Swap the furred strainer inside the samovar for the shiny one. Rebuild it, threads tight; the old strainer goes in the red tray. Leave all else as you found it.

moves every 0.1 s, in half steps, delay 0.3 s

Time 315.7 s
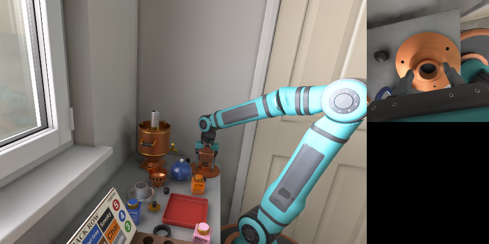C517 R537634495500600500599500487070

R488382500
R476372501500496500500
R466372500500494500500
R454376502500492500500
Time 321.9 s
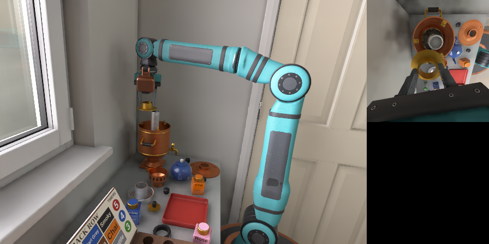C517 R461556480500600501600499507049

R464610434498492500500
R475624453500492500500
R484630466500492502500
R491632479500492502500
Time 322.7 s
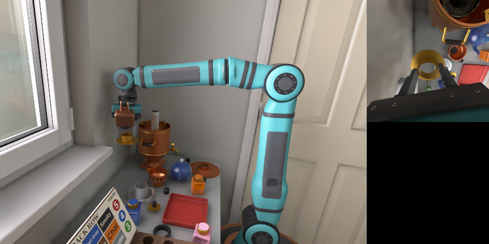C517 R448591457500600501599500516049

R502630500
R504616501500496500500
R502596500
R504570501
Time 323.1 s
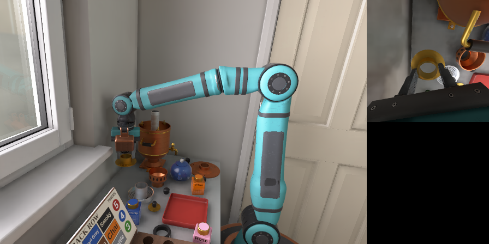C517 R448618456500600500598500520049

R502548500
R502522500
hold
hold
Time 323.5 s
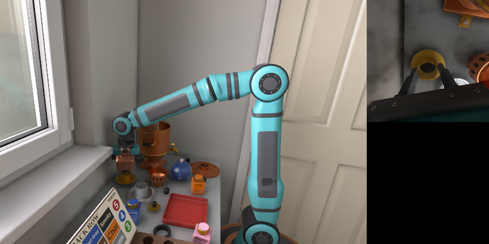C517 R448632456500600500598499521049

R502498500
hold
hold
hold
R502498500500500500515
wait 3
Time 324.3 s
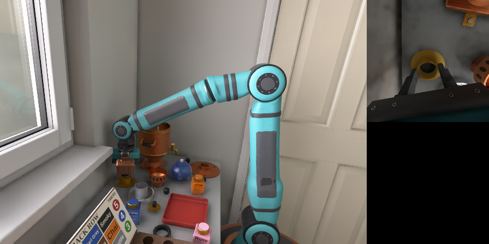C517 R448633456500600500598500521057

R502494500
R502476500
R502450500
R504418501
R505394503
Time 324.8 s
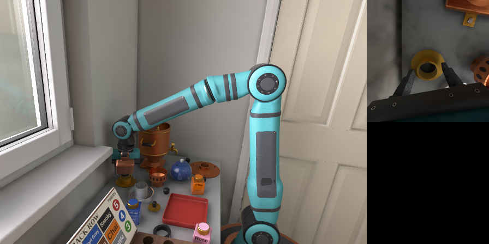C517 R448633456500600500598500521064

R507378508502500502500
R510374512506498501500
R514372519512496503500
R517374526518494504500
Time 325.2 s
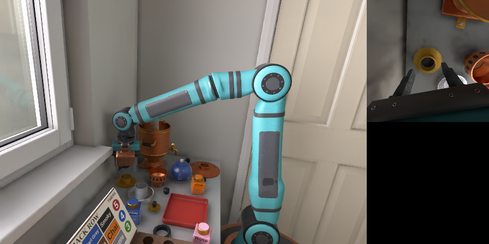C517 R448619457500600500598500521064

R521376534523494505500
R525378541527494507500
R531384551529492507500
R536390561531492508500
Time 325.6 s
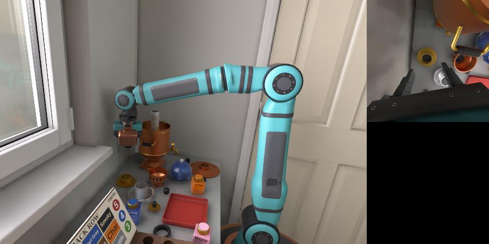C517 R450597460498600508597500524064

R544398574530490510500
R551408581533492509500
R557416588531492509500
R559424590530492510500
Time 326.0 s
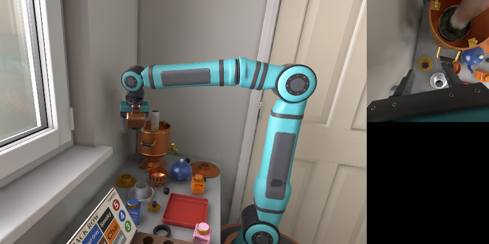C517 R456576471492596526596500529064

R560434592527494509500
R558444588523494508500
R545470569515496505500
R531496548509498503500
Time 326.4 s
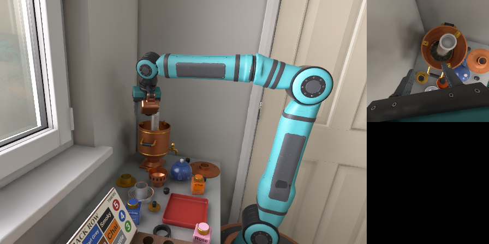C517 R464563485486590540594500533064

R516510525
hold
R504502501502500501500
hold
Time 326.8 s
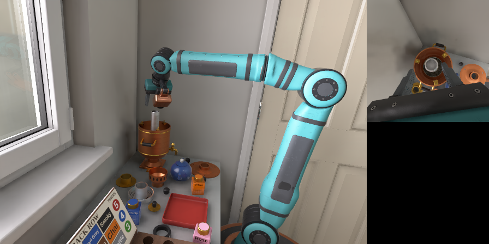C517 R472559496482586548594500535064

hold
R502524501
R501552503
R500578504
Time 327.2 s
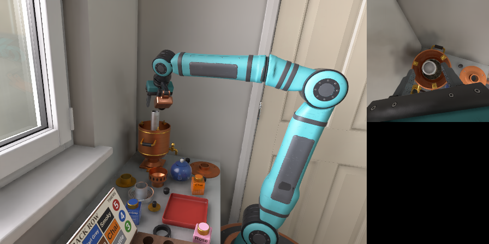C517 R472560497482586548594500535064

R500588504
R501594503
R502594501
R502590501
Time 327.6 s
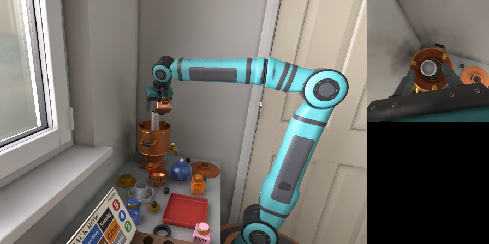C517 R472569497482586548594500535064

R503584499
R503566499
R503548499
R503524499
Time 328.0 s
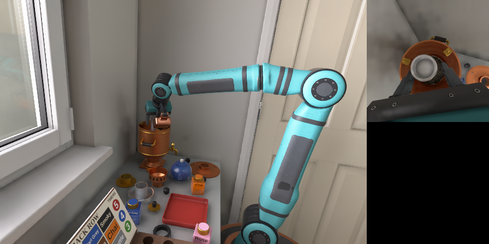C517 R472586498482585549594500535064

hold
hold
R502498501500500500460
R502500501500500500460
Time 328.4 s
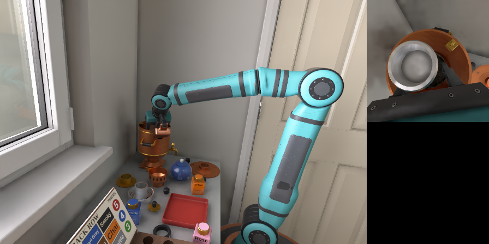C517 R472594498482585549594500535064

R500500500500500500460
R501500498500500500490
R501500498500500500490
R503500499500500500490
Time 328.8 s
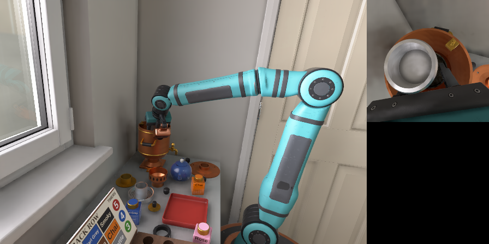C517 R472594498481585548594500535050

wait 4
R503478499
R503456499
R500432500
R500420500
R500416500
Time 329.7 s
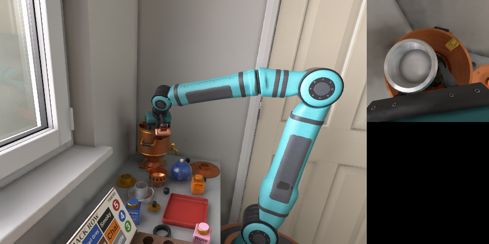C517 R472593498482586548594500535050

R503414499
R503414499
R503414499
R503414499
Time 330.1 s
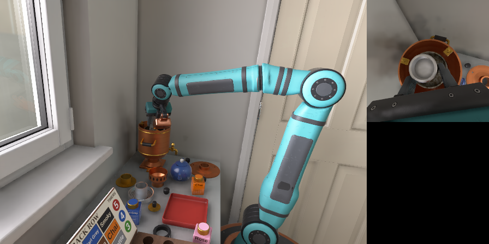C517 R472580498482586548593500535050

R503414499
R503412499
R503412497500498500500
R510422485500496500500
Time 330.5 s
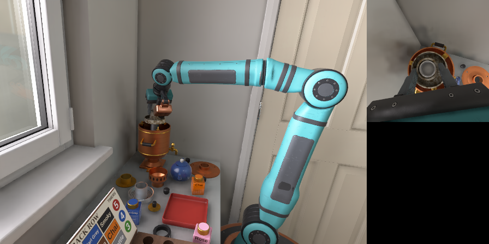C517 R472565498482586548594500535050

R519438467500494500500
R533468438502490501500
R545500415500488500500
R553528399500484500500
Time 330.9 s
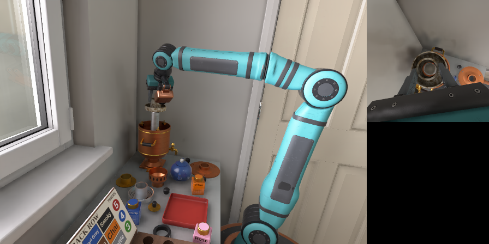C517 R473551496481586548593500537050

R556546394500480500500
R555558393500478500500
R554564393498476499500
R554570395498476499500
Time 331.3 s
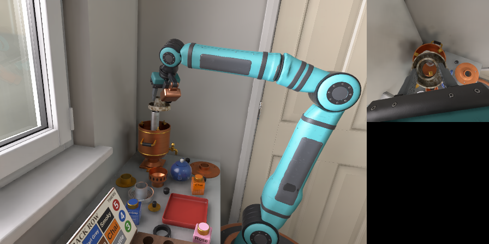C517 R480552482477585547590500544050

R554572397497474501500
R552574398497474501500
R551576399497472500500
R552578399498474499500
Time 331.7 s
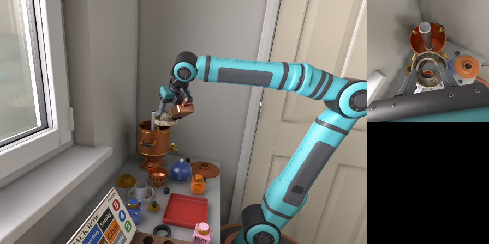C517 R489563464471585544583499556050

R552578400498474499500
R550580400499474499500
R548582402499474499500
R547584402499476499500
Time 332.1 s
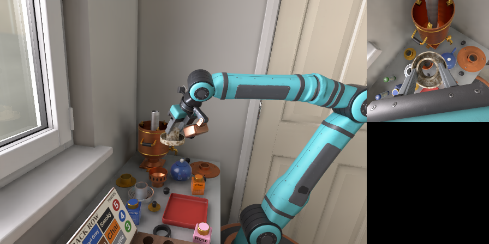C517 R498576446464585538573500568050

R548586404499478499500
R546590408497480500500
R542594414497482500500
R535594432499484498500
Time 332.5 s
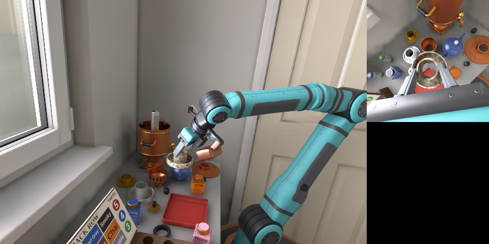C517 R506591430460585533562499578050

R525586451499488498500
R513560472
hold
hold
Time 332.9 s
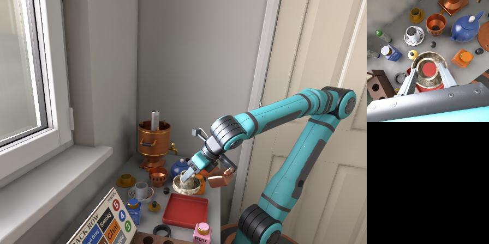C517 R514609415456585528553500585050

R502500496
hold
hold
hold
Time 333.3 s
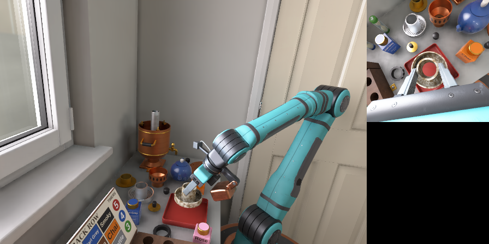C517 R514613414456586527553500585050

hold
R499498498
hold
hold
R499500498
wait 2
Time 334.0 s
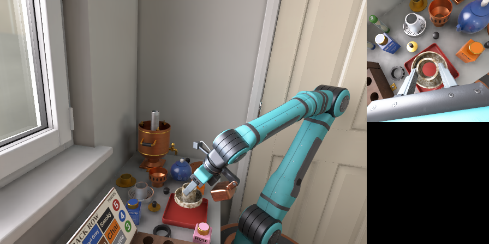C517 R514613414456586527552500585050

hold
R499520498
R497544499
R498564501
R500566500
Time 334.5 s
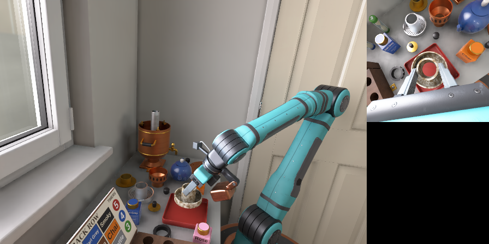C517 R514615414456586527552500585050

R502556499
R501540497
R502522499
hold
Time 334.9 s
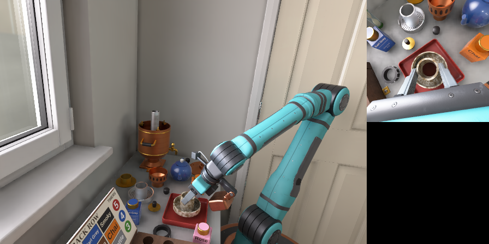C517 R514625414456586527553500585050

hold
R502498499
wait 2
R499498498
R499498498500500500513
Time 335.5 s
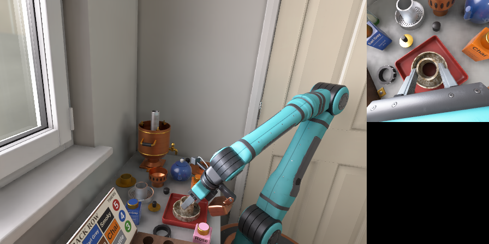C517 R514627414456586527552500585050

hold
hold
hold
hold
R502482499
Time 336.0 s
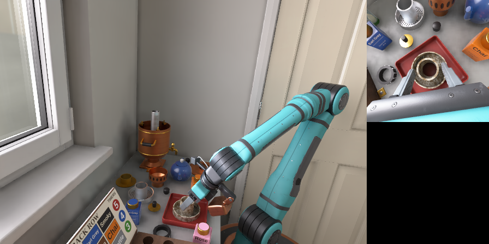C517 R514627414456586527552500585063

R500460500
R484446505500502500500
R463446513500504500500
R436456525500510500500
R414464535500512500500
R398470542501516502500
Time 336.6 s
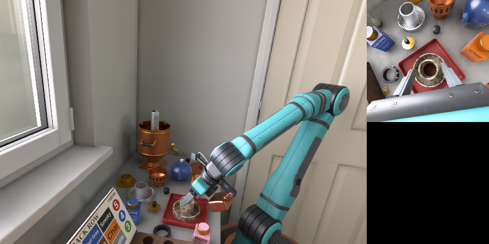C517 R512621415456586527553500585063

R392476547503518501500
R389482547503520500500
R389488549501518502500
R391494546501518502500
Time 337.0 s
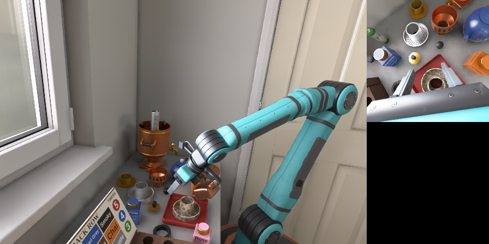C517 R498615421459586530559500581063

R396500544501516502500
R417512534501512501500
R444524522
R473524512
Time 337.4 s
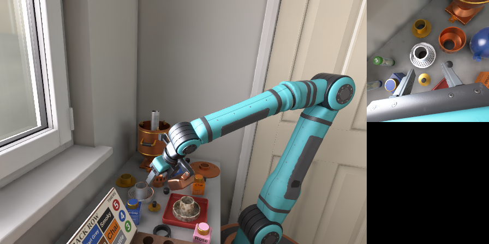C517 R478613429462586535568500574063

hold
hold
hold
hold
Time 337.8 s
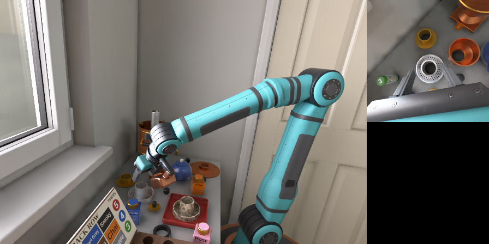C517 R469617433464586536571500571063

hold
R503498500
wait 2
R504516501500502500500
R503534503
R501548501
R500548500
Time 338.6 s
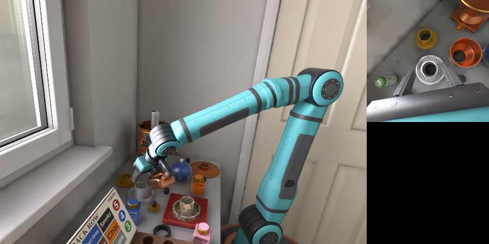C517 R469617433463586536571500571063

R503538500
R503528500
hold
hold
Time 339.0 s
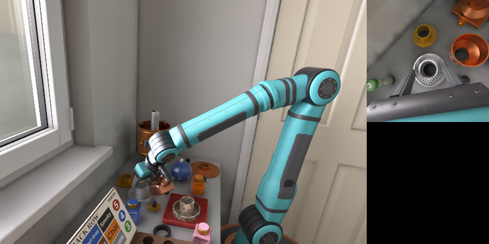C517 R469625433464586537571500570063

R503500500
R503498500500500500460
R503500500500500500460
R501500499500500500460
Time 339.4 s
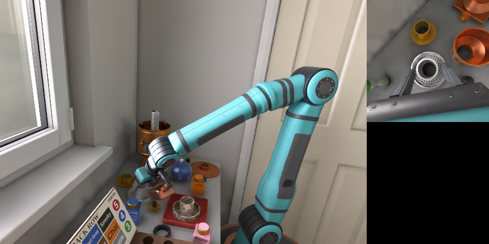C517 R469628433464586537571500570063

R501500499500500500490
R501500499500500500490
R500500500500500500490
hold
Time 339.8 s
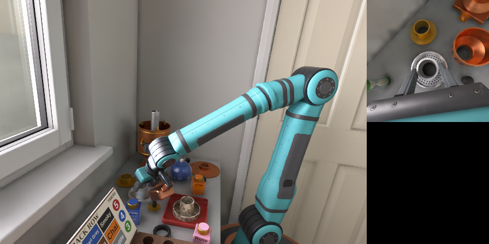C517 R469628433464586537571500570050

hold
R503500500
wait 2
R503478500
R501452501500502500500
R503414503500504500500
R503388506500506500500
R504372513500510500500
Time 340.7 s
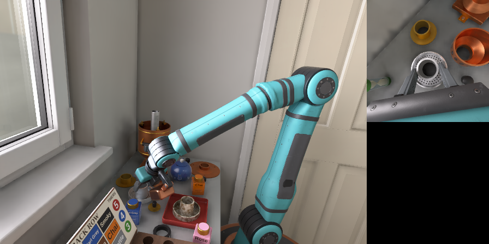C517 R469624433464586537572500570050

R503368520500512500500
R504366528501514501500
R503368535501514501500
R504370545502516501500
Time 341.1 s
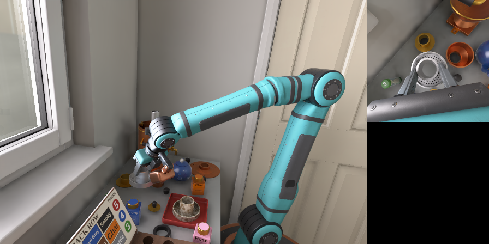C517 R469605435466586538575500566050

R505374553500516500500
R505380565502518501500
R507386575502518501500
R507392583502518501500
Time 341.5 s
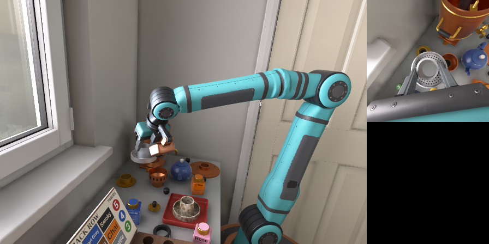C517 R470583443470586541580500560050

R507400594502518501500
R507408601502518501500
R506418608502516501500
R508426614502516501500
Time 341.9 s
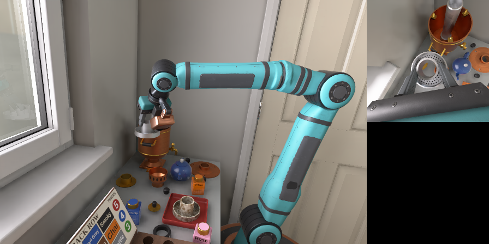C517 R470564456474586544586500551050

R508434619503516499500
R507446624503514499500
R507462622503512499500
R507488604502510501500
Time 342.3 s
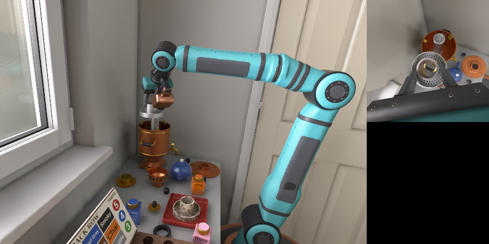C517 R471550476478586546591500542050

R505516580502508501500
R504542549
R503552525
R503538508500502500500
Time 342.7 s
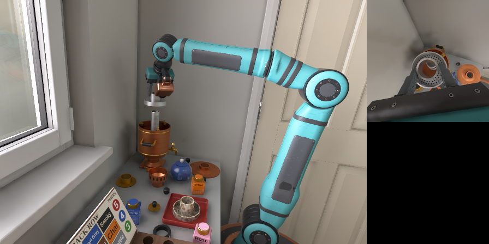C517 R472547495481586548593500536050

hold
hold
hold
hold
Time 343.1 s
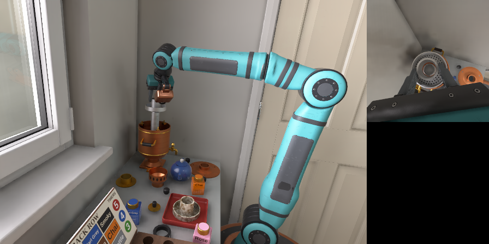C517 R472554498482586548594500535050

R501498498
R499500497
R499504497
R499506497
R501508498
R503510499
R503510499
